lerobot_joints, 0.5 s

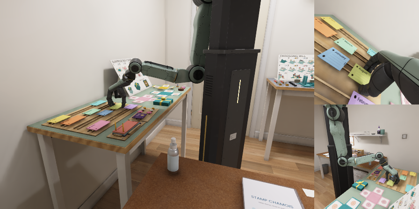R joints -67 -1 106 -17 -72 29, 308 431 24, 0 0 -100, 78 63 0, 53, tips 20 19 149, 31 92 150, 8 91 150, -13 48 79. Torso joints 695. Base. Camera -705 721 342, 84 -46 -30, -49 -87 -1
{"j1.pos": -66.9, "j2.pos": -1.2, "j3.pos": 106.1, "j4.pos": -17.2, "j5.pos": -72.1, "j6.pos": 28.6, "grip.pos": 46, "thumb_x.pos": 19.5, "thumb_y.pos": 19.1, "thumb_z.pos": 148.8, "index_x.pos": 30.9, "index_y.pos": 91.5, "index_z.pos": 150.1, "middle_x.pos": 8.1, "middle_y.pos": 91.2, "middle_z.pos": 149.8, "ring_x.pos": -13.5, "ring_y.pos": 48.4, "ring_z.pos": 79.1, "t1.pos": 694.7, "forward.pos": 0.0, "left.pos": 0.0, "turn_left.pos": 0.0}

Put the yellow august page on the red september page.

{"j1.pos": -68.0, "j2.pos": -0.5, "j3.pos": 110.7, "j4.pos": -17.3, "j5.pos": -77.7, "j6.pos": 28.0, "grip.pos": 32, "thumb_x.pos": 20.5, "thumb_y.pos": 30.6, "thumb_z.pos": 147.8, "index_x.pos": 29.9, "index_y.pos": 86.4, "index_z.pos": 149.5, "middle_x.pos": 8.1, "middle_y.pos": 86.3, "middle_z.pos": 148.8, "ring_x.pos": -13.5, "ring_y.pos": 49.0, "ring_z.pos": 72.0, "t1.pos": 694.6, "forward.pos": 0.0, "left.pos": 0.0, "turn_left.pos": 0.0}
